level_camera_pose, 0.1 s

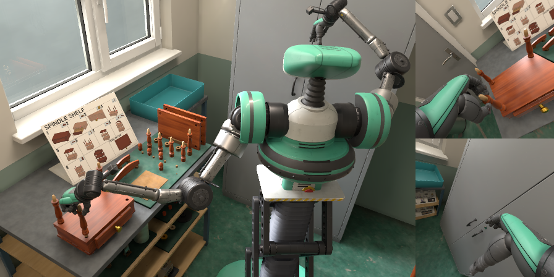R 510 541 1569, 0 100 0, -4 0 100, 96, tips 15 -12 123, 21 106 124, 4 106 125, -13 107 122, -28 104 102. L -400 892 838, -3 100 2, 87 4 -49, 16, tips 16 -35 122, 24 -68 124, 4 -64 123, -10 -40 66, -22 -39 60. Base. Camera 1112, 2 57 82, 100 -3 0
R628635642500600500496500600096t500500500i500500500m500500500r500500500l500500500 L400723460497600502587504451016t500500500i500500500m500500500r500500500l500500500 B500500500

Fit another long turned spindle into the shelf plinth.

L400724459497600503587504450002t501493498i500505499m500503499l500500499
